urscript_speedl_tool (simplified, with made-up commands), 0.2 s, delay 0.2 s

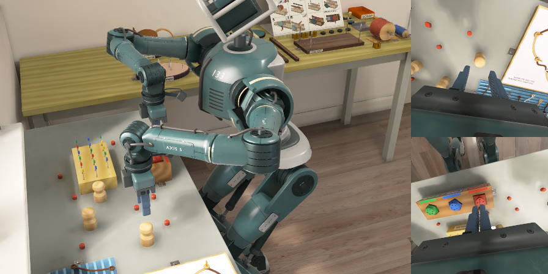R -170 821 1332, 0 100 1, 33 1 -94, 4. L -180 838 1022, 0 100 1, 34 1 -94, 44. Base. Camera 970, -1 53 85, 100 2 0

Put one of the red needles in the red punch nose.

right: speedl(in_tool([-0.003, 0.002, 0.091, 0.00, 0.00, 0.00]), a=5)
right: rq_move(255)
left: speedl(in_tool([0.000, 0.000, 0.000, 0.00, 0.00, 0.00]), a=5)
left: rq_move(154)
set_base([0.000, 0.000, 0.00])
